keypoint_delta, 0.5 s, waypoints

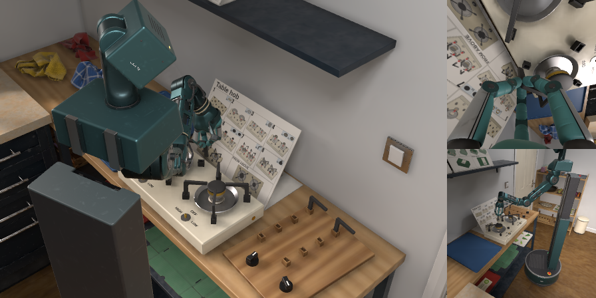R -60 1160 1469, -4 98 18, -97 -7 21, 3, tips 0 -8 152, 10 6 152, -9 5 152. Base. Camera 1343, 0 63 78, 100 0 0

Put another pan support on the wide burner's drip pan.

R488510537495504463485503458t500512493i476491484m524490484 B500500500
